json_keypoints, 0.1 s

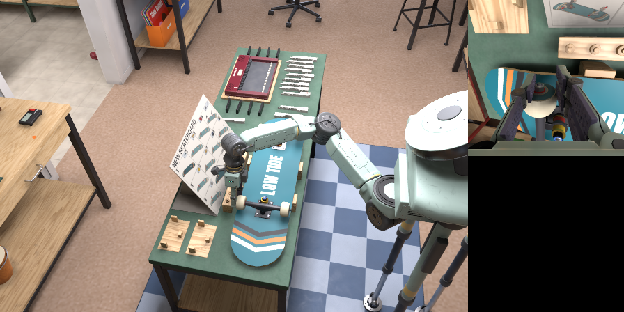R 759 3 111, 0 18 -98, 0 -98 -18, 31. Base. Camera 454 910 1346, 21 -66 -72, -97 -24 -7
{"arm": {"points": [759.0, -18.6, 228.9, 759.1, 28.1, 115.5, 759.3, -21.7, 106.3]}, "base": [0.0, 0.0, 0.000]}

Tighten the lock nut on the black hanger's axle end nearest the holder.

{"arm": {"points": [759.6, -18.0, 229.5, 759.6, 24.7, 115.4, 759.3, -17.2, 107.6]}}
